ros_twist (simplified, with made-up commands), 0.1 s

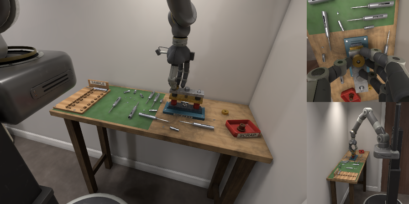R 480 -346 968, 5 -1 -100, 96 -27 5, 31, tips 0 -25 175, 30 13 175, 0 29 178, -30 14 175. Base. Camera -189 -354 1254, 85 14 -51, 18 -98 2

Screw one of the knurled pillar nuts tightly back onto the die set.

twist: {linear: {x: 0.000, y: 0.000, z: 0.000}, angular: {x: 0.00, y: 0.00, z: 0.00}}
gripper: {position: 0.047}
thumb: {thumb_x: 0.000, thumb_y: -0.031, thumb_z: 0.006}
index: {index_x: 0.000, index_y: 0.017, index_z: 0.010}
middle: {middle_x: 0.000, middle_y: -0.030, middle_z: 0.005}
ring: {ring_x: 0.000, ring_y: 0.017, ring_z: 0.010}
cmd_vel: {linear: {x: 0.000, y: 0.000}, angular: {z: 0.00}}
